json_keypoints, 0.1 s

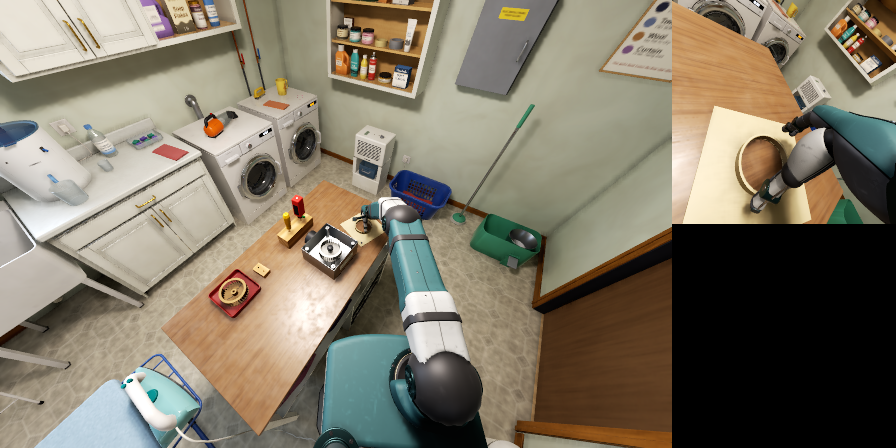R 776 74 52, 0 0 -100, 100 8 0, 96, tips 15 -12 123, 23 102 126, 7 106 125. Base. Camera 16 178 955, 63 4 -78, 6 -100 0
{"arm": {"points": [775.2, 74.3, 171.5, 717.7, 69.5, 51.4, 833.3, 79.1, 51.7], "thumb": [15.4, -12.1, 123.0], "index": [23.2, 101.9, 125.5], "middle": [6.8, 106.2, 125.5]}, "base": [0.0, 0.0, 0.000]}

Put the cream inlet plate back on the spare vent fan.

{"arm": {"points": [774.3, 74.2, 148.2, 717.1, 69.5, 27.9, 832.7, 79.1, 28.5], "thumb": [15.6, -11.5, 123.4], "index": [23.0, 105.9, 124.1], "middle": [6.9, 106.4, 125.5]}}
